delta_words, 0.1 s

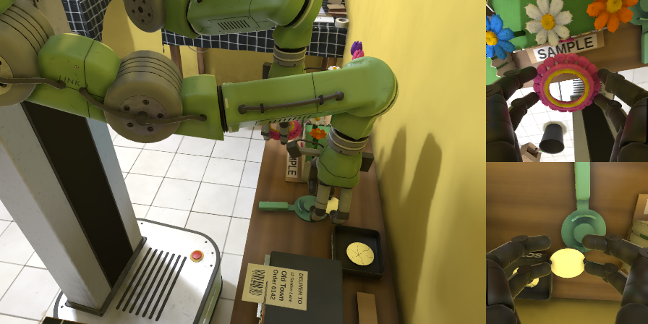R 149 510 442, -11 99 0, 9 1 100, 32, tips 18 -24 130, 18 24 129, -18 28 131, -18 -28 130. L 87 454 623, 0 100 0, -38 0 -92, 71, tips 18 43 147, 18 -43 146, -18 -45 147, -18 45 147. Base. Camera 1313, 0 67 74, 100 0 0

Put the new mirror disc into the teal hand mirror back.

R left 27 down 7 away 24 ccw 2 tipleft 3t500500500i500500500m500495499r500505498 L right 0 tipaway 0 close 15t499469494i503545487m503547486r503454486 B500500500
